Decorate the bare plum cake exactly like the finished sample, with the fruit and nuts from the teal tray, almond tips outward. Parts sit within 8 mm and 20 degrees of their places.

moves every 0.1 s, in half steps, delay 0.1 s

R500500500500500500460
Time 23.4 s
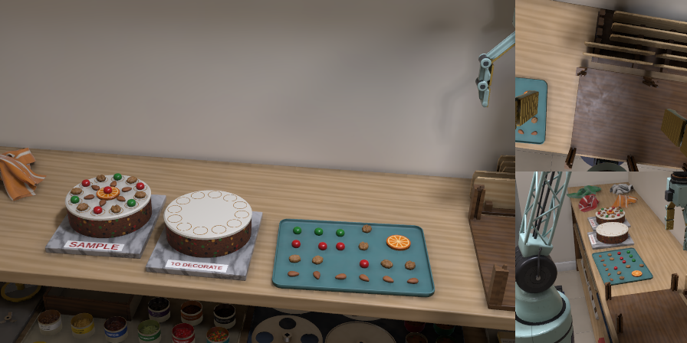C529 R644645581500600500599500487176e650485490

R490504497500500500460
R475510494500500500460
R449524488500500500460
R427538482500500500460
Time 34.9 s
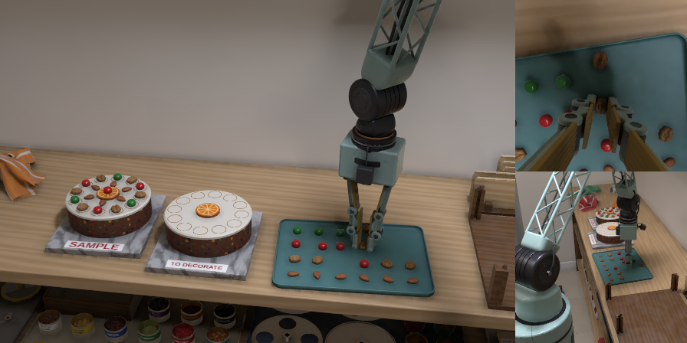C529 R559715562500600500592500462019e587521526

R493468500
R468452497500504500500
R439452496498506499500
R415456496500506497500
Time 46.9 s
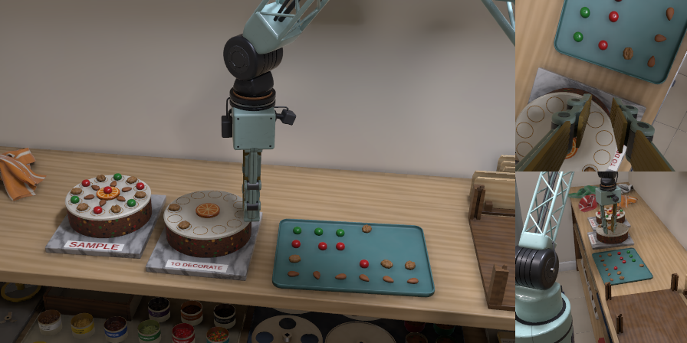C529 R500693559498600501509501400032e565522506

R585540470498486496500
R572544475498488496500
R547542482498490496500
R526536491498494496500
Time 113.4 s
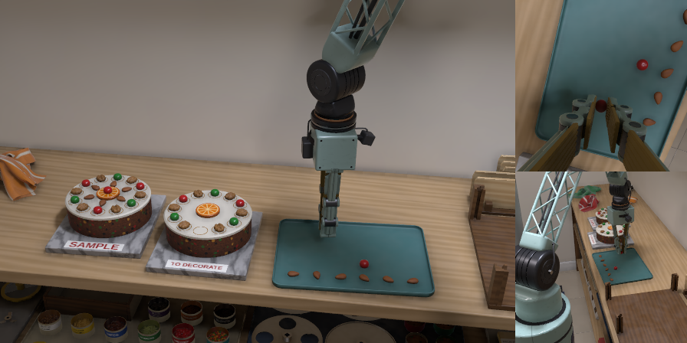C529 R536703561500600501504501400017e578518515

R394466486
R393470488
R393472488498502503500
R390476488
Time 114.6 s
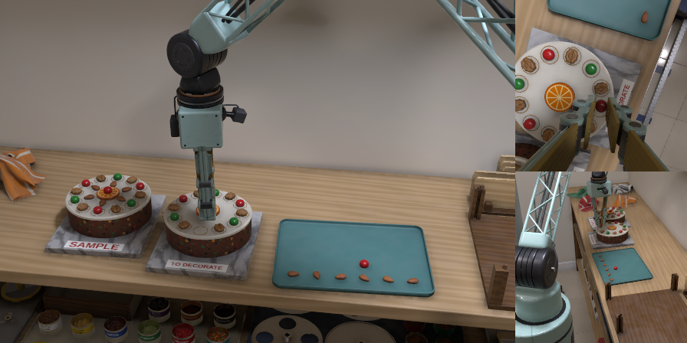C529 R473689553502600499503499400017e550533502

hold
R500500500
hold
hold
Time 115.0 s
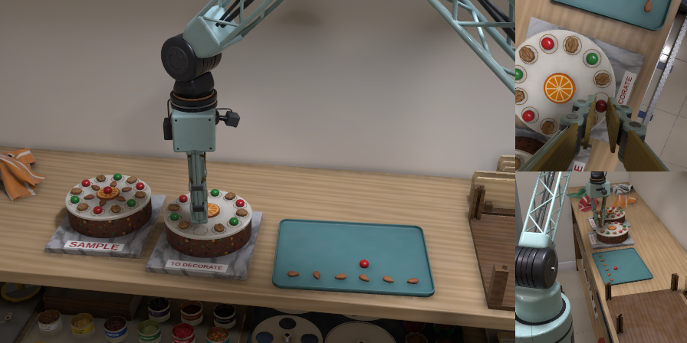C529 R471691553500600500503500400017e549534503

hold
R501518498
R500536497
R500540497
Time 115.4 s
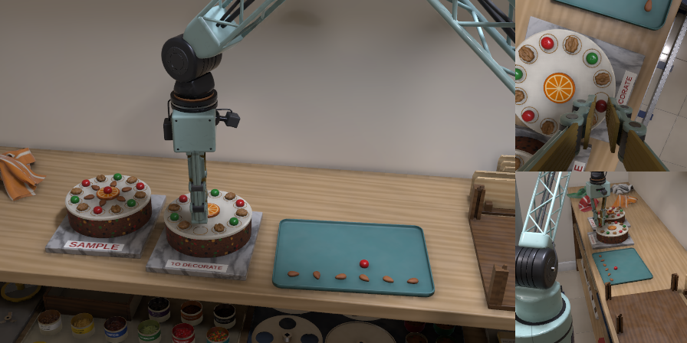C529 R471692553500600500503500400017e549535503

R498522499502500501510
R500508500502500501507
hold
hold
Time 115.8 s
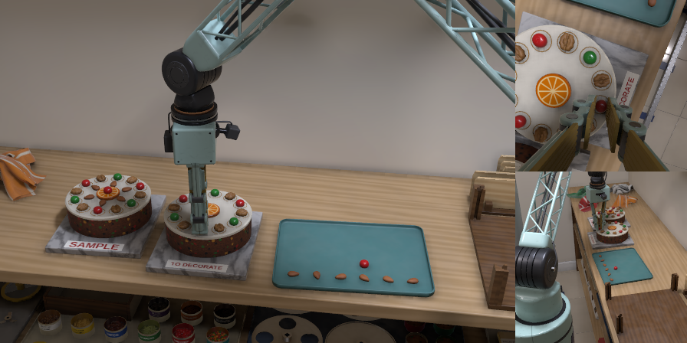C529 R470697553500600500504500400020e547537504

hold
hold
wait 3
R500482500
R503460500
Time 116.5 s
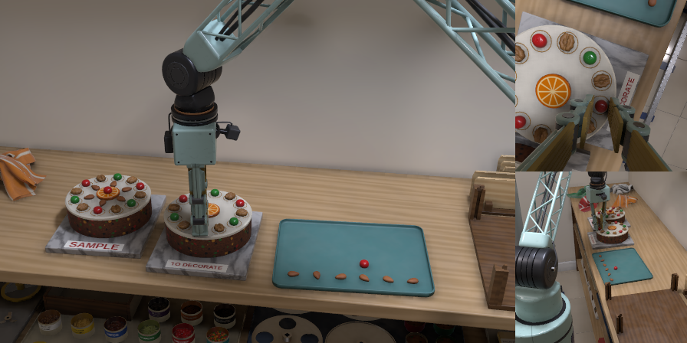C529 R470698553500600500503500400024e547537504

R519440494500502500500
R541438487
R572464478500502500500
R597496471
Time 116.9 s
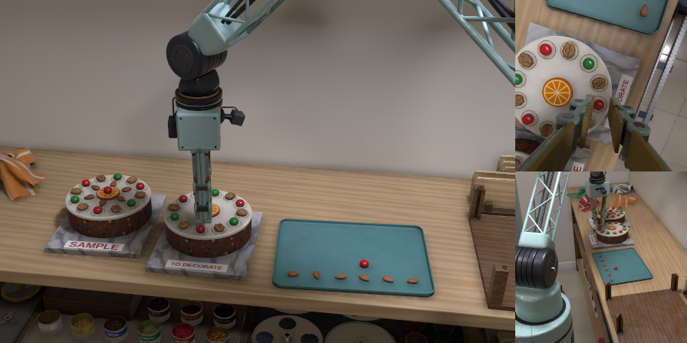C529 R474688552500600500503500400025e552530501

R609526467498502499500
R609534467
R608540466498502496500
R605544467498504496500
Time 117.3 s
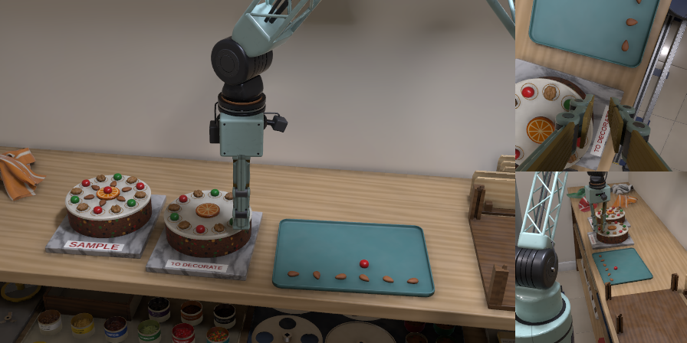C529 R495690545498600501501501400025e563519498

R597548471
R586552475
R561548480
R538538488
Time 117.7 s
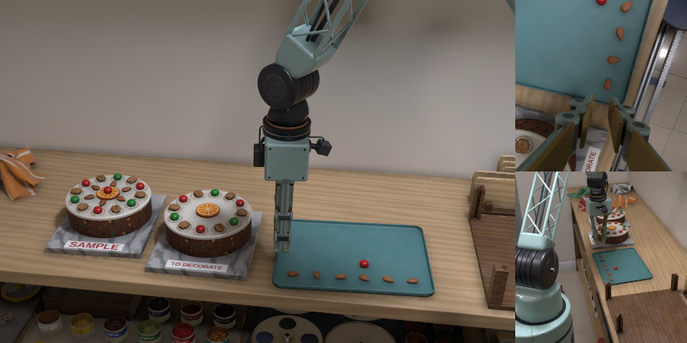C529 R515700539498600501500501400025e568516500

R518520496
R506506499500502497500
hold
hold
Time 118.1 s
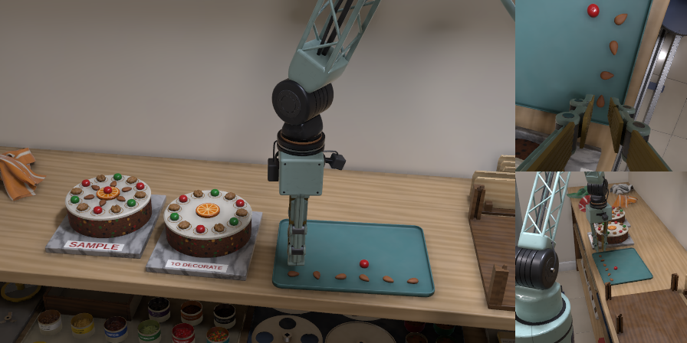C529 R520705537499600500499500400024e567518501

R500518500
R498536499
R498546499
R501540498
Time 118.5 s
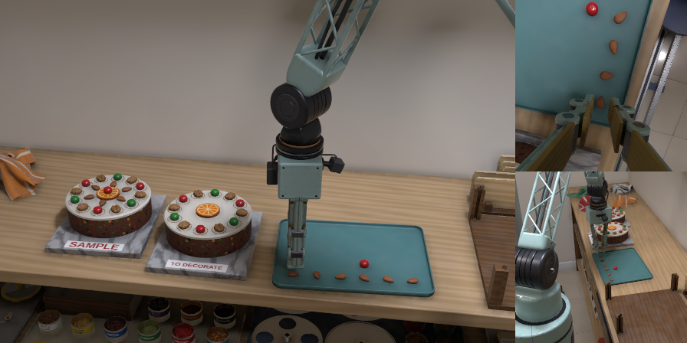C529 R520708537500600500499500400025e565520503

R502526501
R500518500500500500500
R500508500
hold
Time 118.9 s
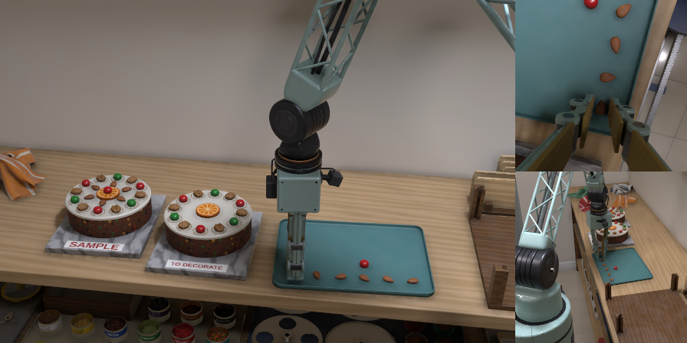C529 R520715537500600500499500400025e562524505

hold
R500498500500500500487
R500500500
hold
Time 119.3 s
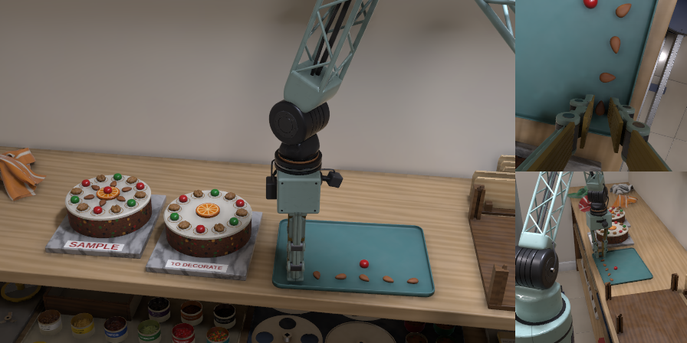C529 R520715537500600500499500400019e562525505

hold
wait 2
R500482500
R499464502500498500500
R490448510500486500500
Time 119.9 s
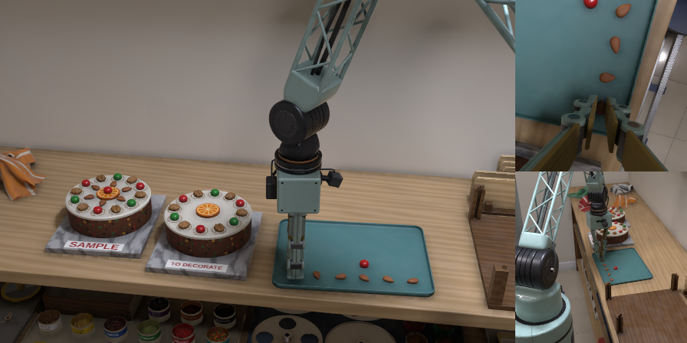C529 R520714537500600500499500400014e562524505

R481450521500474500500
R471454531500466500500
R465458536500462500500
R459464540500460500500
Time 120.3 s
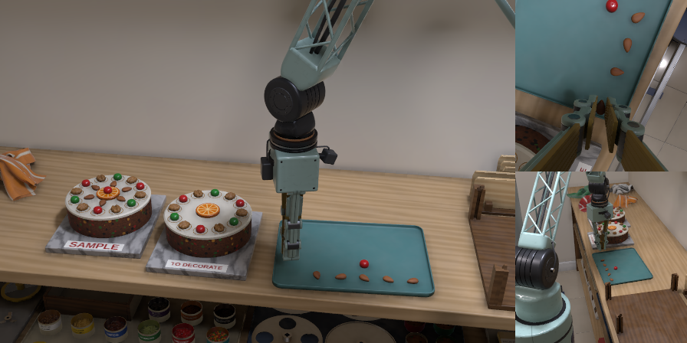C529 R517704541500600500515500401014e566519502

R457470543500460500500
R456474545500460500500
R455478546500462500500
R453478545502462501500
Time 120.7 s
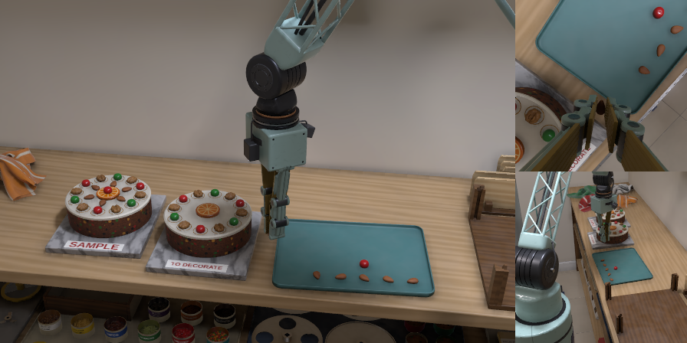C529 R508697550500600499542499409014e566520504

R452478547502462501500
R454482548502462501500
R454486548502462501500
R454486548502460501500
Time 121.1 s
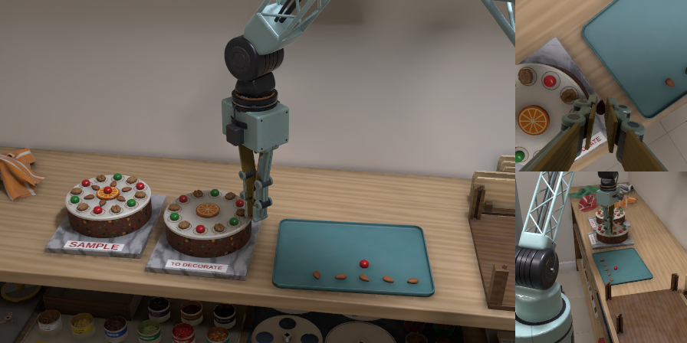C529 R499692559501600499566499424014e563524507

R454488548502460501500
R454492548502462501500
R454492548503462502500
R452494550502462504500
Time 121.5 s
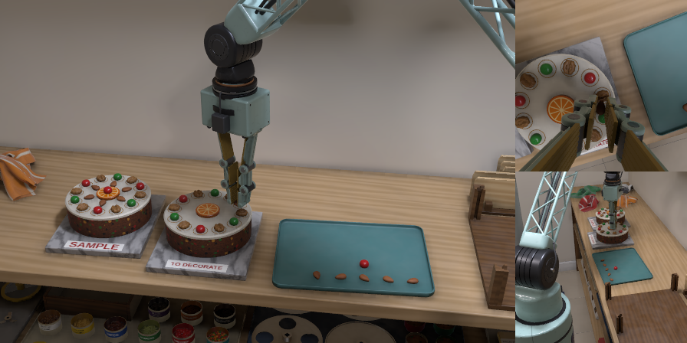C529 R489690569501600499584498446014e559531512

R452496550502462504500
R455502546502464501500
R458506541502466501500
R468512531502474501500
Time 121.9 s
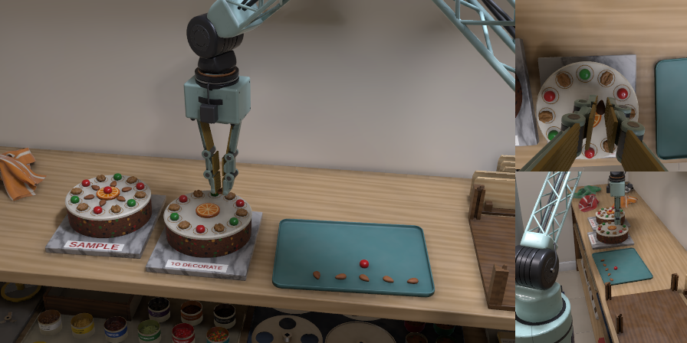C529 R480689579501600499596499471014e555539517

R482514519502482504500
R493512507
R499504502503498502500
R500500500
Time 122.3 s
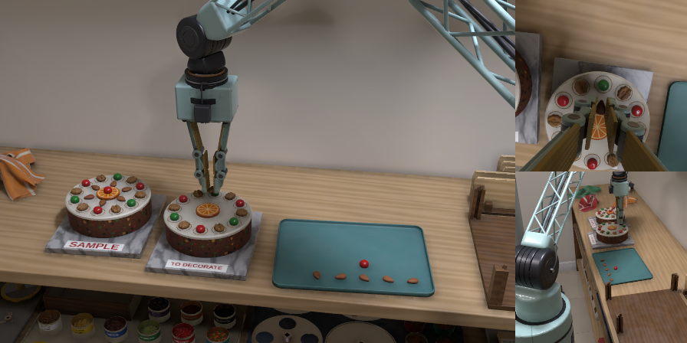C529 R475691584501600499599499485014e552544520

hold
hold
hold
R500518500
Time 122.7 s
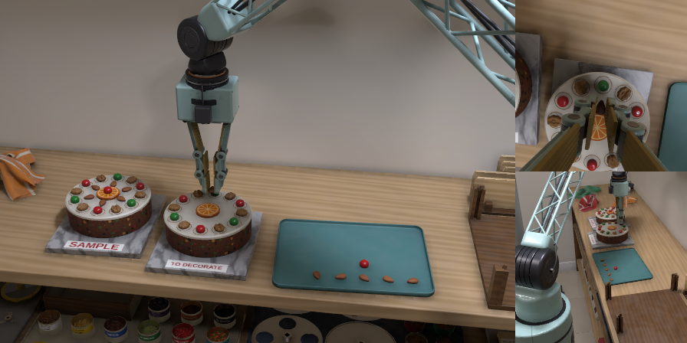C529 R475691584500600500599500485014e552544519

R500536500
R500540500
R500524500500500500505
R500508500
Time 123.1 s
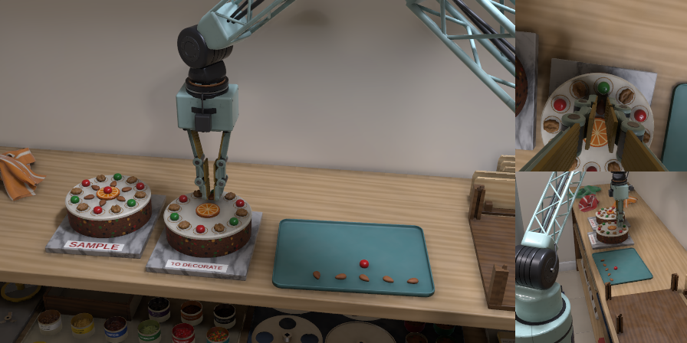C529 R475697584501600500599499485014e550547520

hold
hold
R500500500
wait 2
R500482500
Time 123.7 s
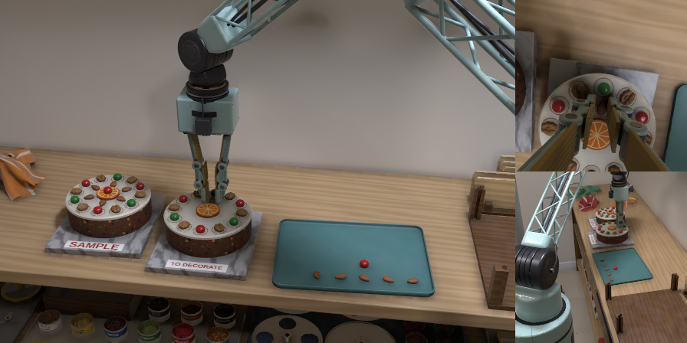C529 R475698584500600500599500485019e550547521

R504462498500500500507
R514440488500498500500
R530438475500494500500
R554458455500490500500
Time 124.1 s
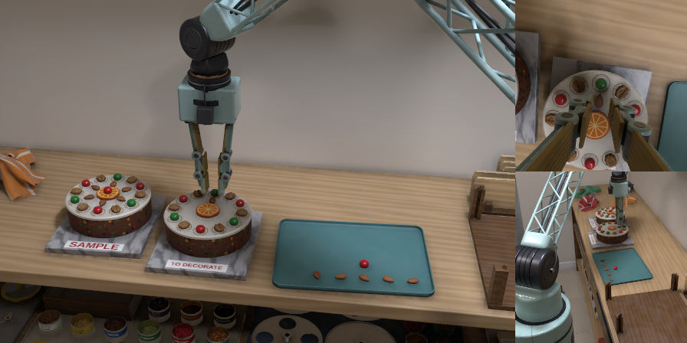C529 R477689582500600501599500486026e552543519

R575486436498490499500
R585510428498490499500
R587516427497488498500
R587520427497488498500
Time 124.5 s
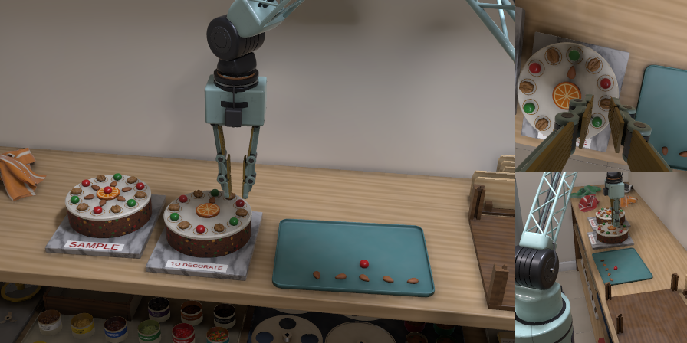C529 R492687569499600502600501494026e562528511

R585524428498490496500
R585526428498490496500
R585530428496488495500
R584534430495488497500
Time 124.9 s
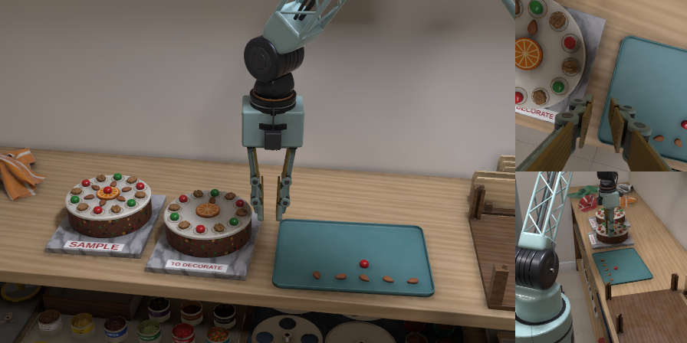C529 R510692554498600502600501502026e569518505

R580536432497490498500
R578538435498490496500
R569540441498490496500
R550538457498492496500
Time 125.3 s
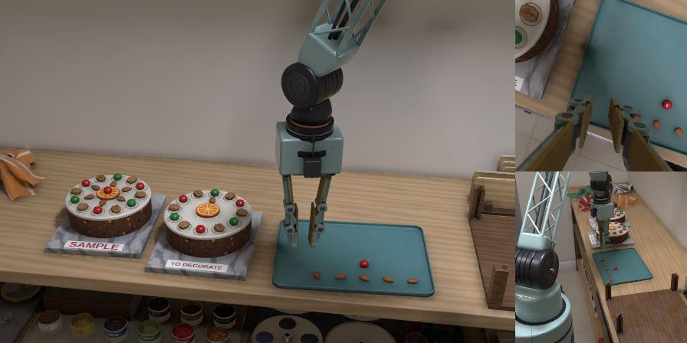C529 R526700540499600502600501510026e573514501

R533530474497494498500
R513518489
hold
hold
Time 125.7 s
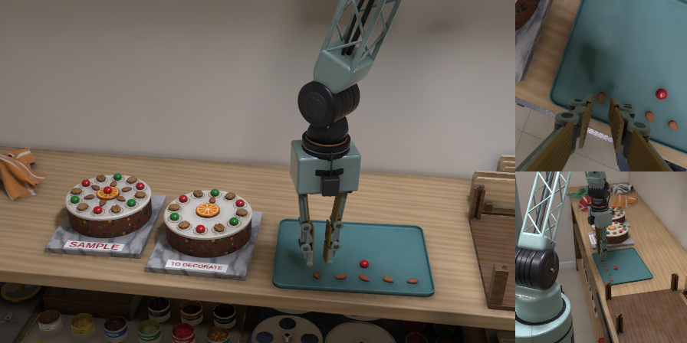C529 R532705536499600501599501513026e573514502

hold
R502518501
R500536500
R500544500
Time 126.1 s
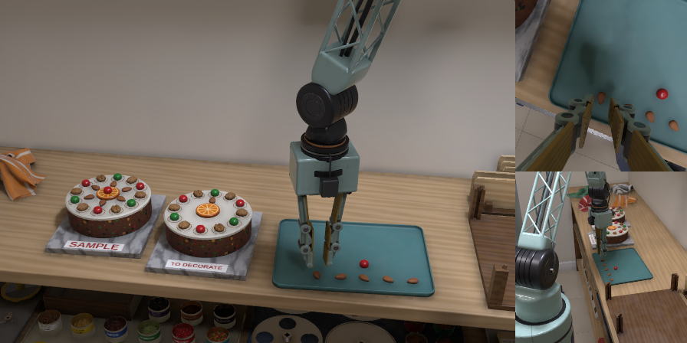C529 R532707536500600500599500513026e572515502

R501538498
R501526498500500500500
R500520500
R500508500
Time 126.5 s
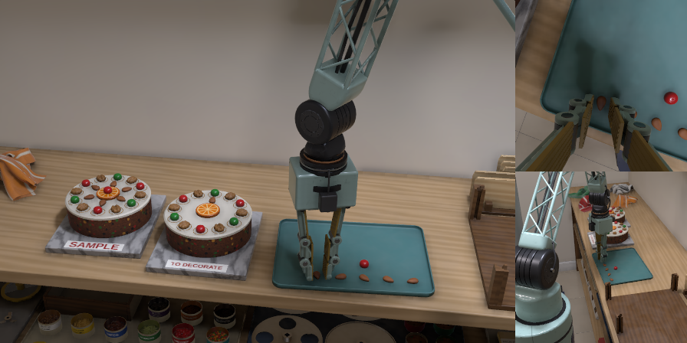C529 R532715536500600500599500513026e567521506

hold
hold
R500500500500500500486
hold
hold
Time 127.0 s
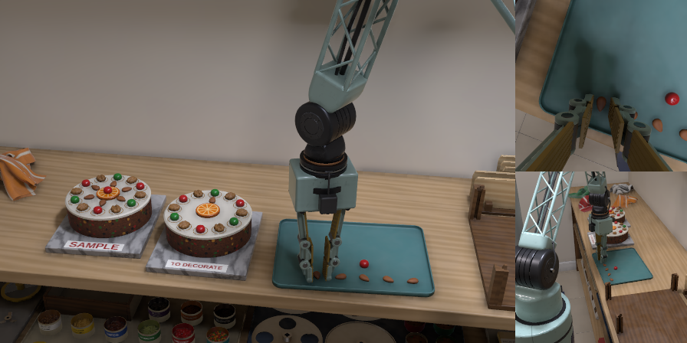C529 R532715536500600500599500513026e567521507

hold
hold
hold
hold
R500500500500500500497
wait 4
R499482502
R493464503500502500500
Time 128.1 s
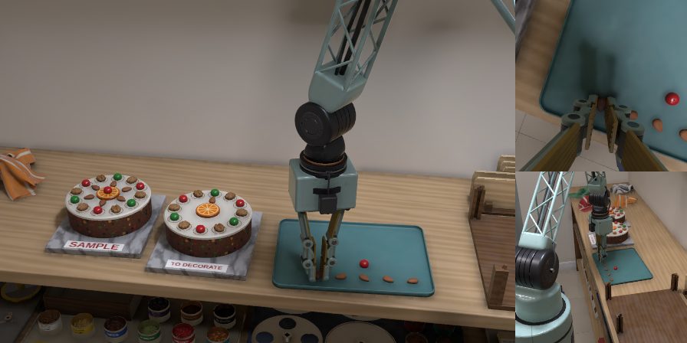C529 R532715536500600500599500513014e567521507

R473446510500504500500
R446444521500508500500
R422446533500510500500
R412450538500512500500
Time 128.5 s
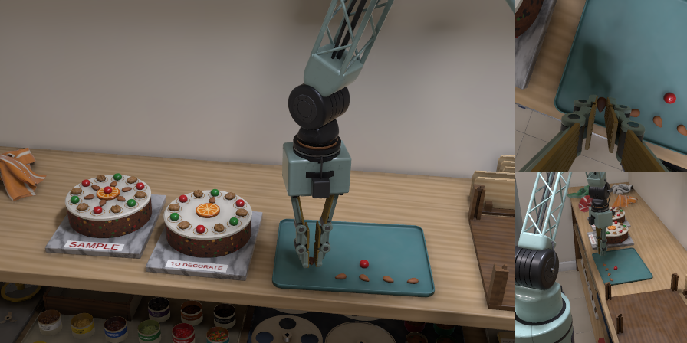C529 R527706538500600500599500510014e570517503

R403458539500512500500
R401462540500514500500
R399466541500514500500
R398470543502512501500
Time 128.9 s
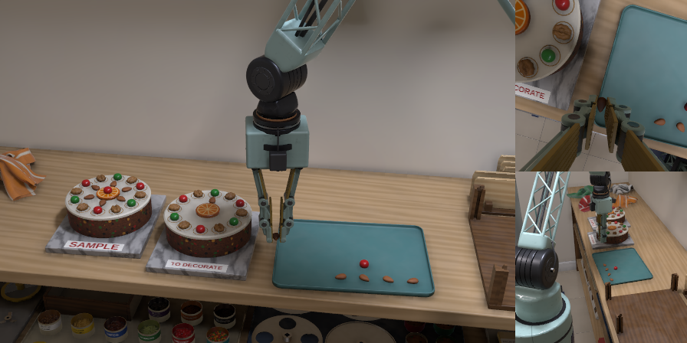C529 R508696545501600500600499501014e566519501

R397476542500512503500
R397480542502512504500
R401486543502512504500
R407492537502512504500
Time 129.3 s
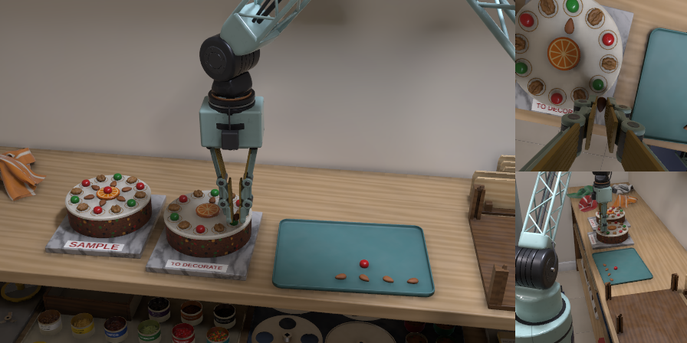C529 R487690554502600499600498492014e557527504

R430504529502508504500
R454516519502506504500
R477514508
hold
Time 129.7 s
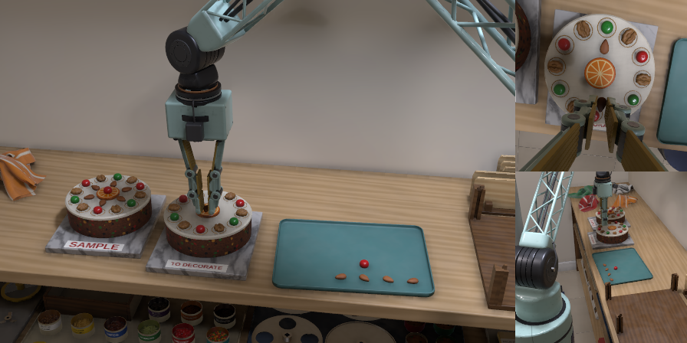C529 R473690560502600499599498486014e550536507

hold
hold
R500520500
R501536498
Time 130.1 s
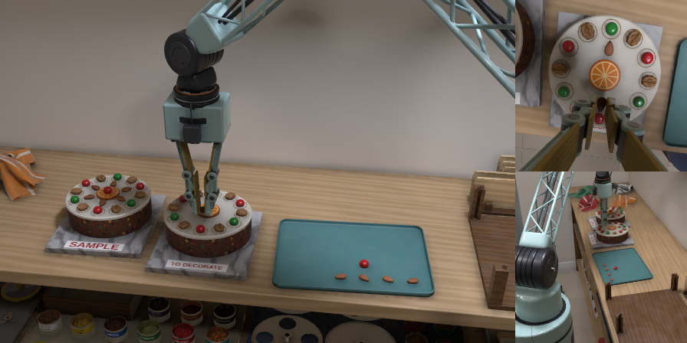C529 R471691561500600500599500485014e549536507

R500538500
R500524500502500501505
R500508500
hold
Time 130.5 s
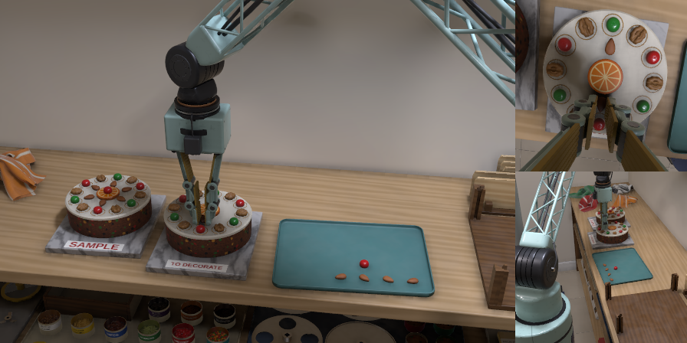C529 R471697561500600500599500485014e547539508

hold
hold
hold
R500482500
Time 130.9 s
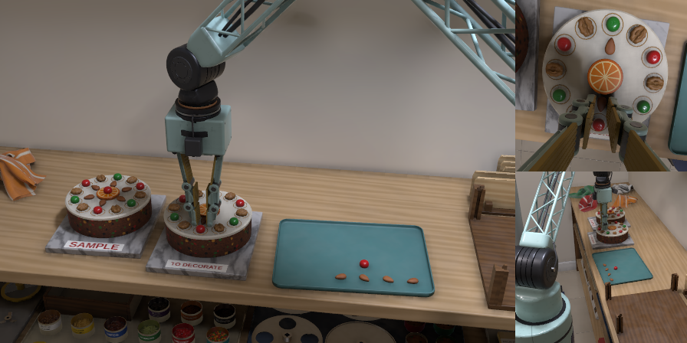C529 R472698560500600500599500485019e547539508

R503462500500498500507
R522438493500492500500
R546432486498484499500
R576444476498476499500
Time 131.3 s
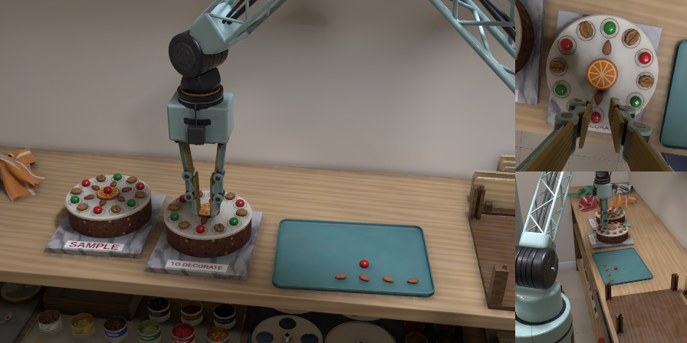C529 R474689560500600501599500489026e551535506

R598468469498472499500
R610494466498470499500
R613504465500470497500
R612514464498470496500
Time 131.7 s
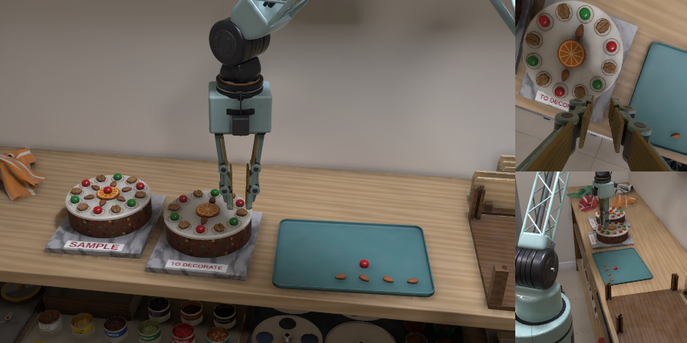C529 R494683553498600501600502509026e564520501

R612520464498468496500
R612524467498468496500
R609528464499470494500
R608532466497470493500
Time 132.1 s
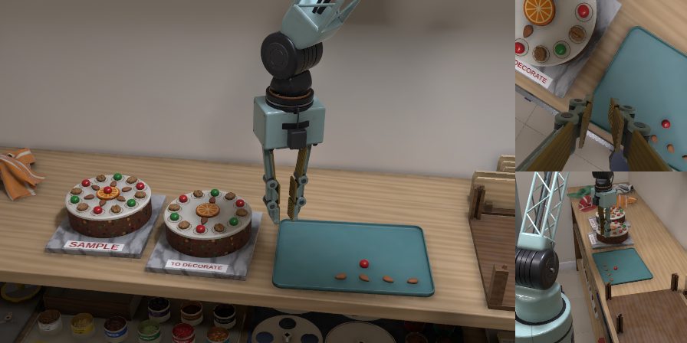C529 R517687546498600501595502531026e575511498

R608536466498470496500
R606538468498468496500
R605540467498468496500
R597542471499470494500
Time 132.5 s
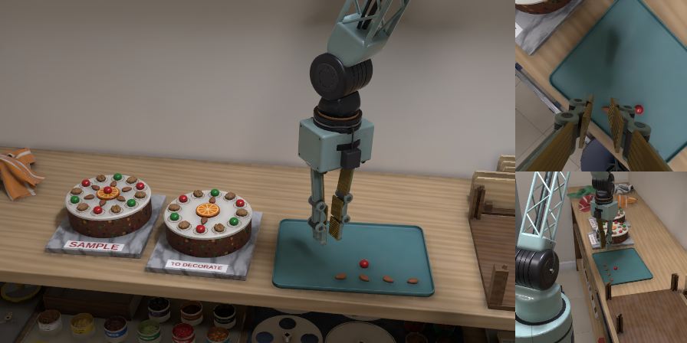C529 R539695539498600501585501552026e582507499

R589546472499474494500
R565542478498480496500
R541534487500486497500
R519518494
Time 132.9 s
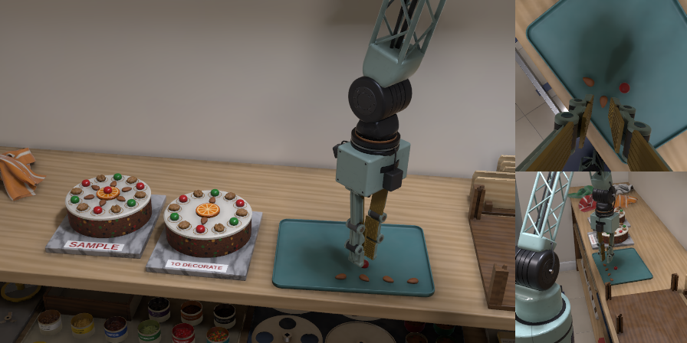C529 R555704534498600500575501566026e585508504

hold
R500500500500500497500
hold
hold
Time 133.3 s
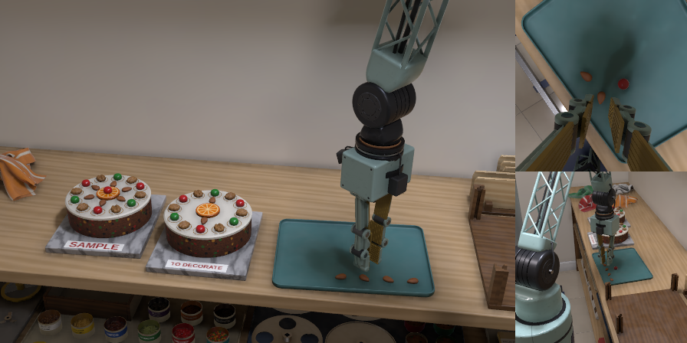C529 R557705533500600500574500567026e585509505

hold
R500518500500502500500
R500536500
R499544502500502500500
